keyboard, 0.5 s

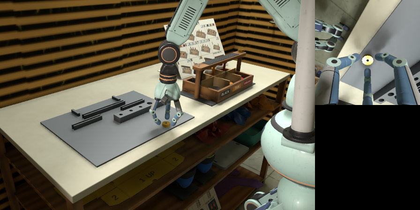R 41 492 924, -1 100 0, -79 0 61, 43, tips 0 -30 147, 25 15 147, -25 15 147. Base. Camera 527, 1 43 91, 100 -2 0

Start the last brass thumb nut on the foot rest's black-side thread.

> f9 x6 thumb 0 4 -1 index -4 -2 0 middle 5 -3 0
